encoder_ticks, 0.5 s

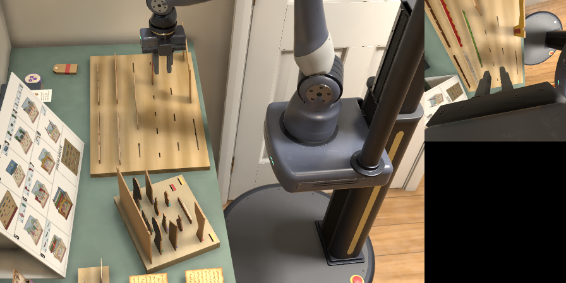R joints 18 24 91 1 65 -112, 455 -124 207, 1 1 -100, -100 -7 -1, 22. Torso joints 498. Base. Camera 561 1105 1283, -14 -66 -74, -99 14 6
2252,2321,3081,2058,2789,772,22,498,0,0,2048

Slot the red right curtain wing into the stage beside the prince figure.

2406,2439,2939,2054,2815,667,22,498,0,0,2048
